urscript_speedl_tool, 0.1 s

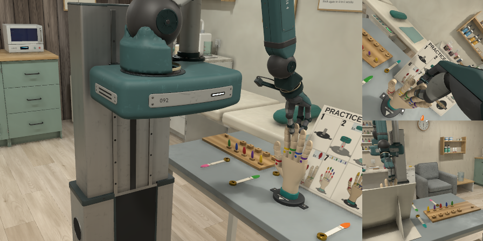R 368 351 1049, 2 100 -2, 83 -1 55, 10, tips 15 34 124, 22 59 125, 4 59 125. Base. Camera 587, 1 31 95, 100 -5 0

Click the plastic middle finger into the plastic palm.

speedl(in_tool([-0.007, 0.005, -0.037, 0.00, 0.00, 0.00]), a=5)
rq_move(255)
set_thumb([0.000, 0.000, 0.000])
set_index([0.000, 0.000, 0.000])
set_middle([0.000, 0.000, 0.000])
set_base([0.000, 0.000, 0.00])
